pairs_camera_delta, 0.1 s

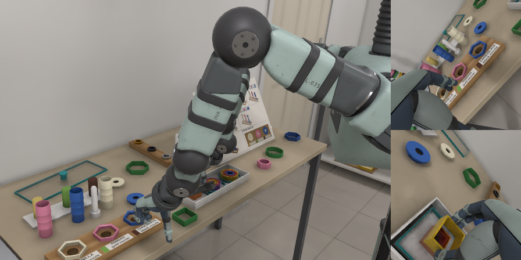R -1 178 1239, -4 93 36, -75 -27 60, 40, tips 12 12 104, 20 65 105, 5 65 105, -8 37 46. L -93 224 859, -4 92 38, 73 29 -62, 81, tips 12 9 104, 20 -87 105, 5 -88 105, -8 -34 55. Base. Camera 681, 5 -93 -38

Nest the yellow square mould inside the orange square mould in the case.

R: position x=-1 y=+7 z=+3 rotation rx=+0.5 ry=+0.2 rz=-0.2 grip=-15 thumb thumb_x=+0 thumb_y=+12 thumb_z=-2 index index_x=+0 index_y=-6 index_z=-1 middle middle_x=+1 middle_y=-6 middle_z=-2 ring ring_x=+0 ring_y=+0 ring_z=+0 | L: position x=+0 y=+0 z=+0 rotation rx=-0.1 ry=+0.0 rz=+0.0 thumb thumb_x=+0 thumb_y=+0 thumb_z=+0 index index_x=+0 index_y=-2 index_z=+0 middle middle_x=+0 middle_y=+0 middle_z=+0 ring ring_x=+0 ring_y=+0 ring_z=+0 | base forward=+0 left=+0 turn_left=+0.0
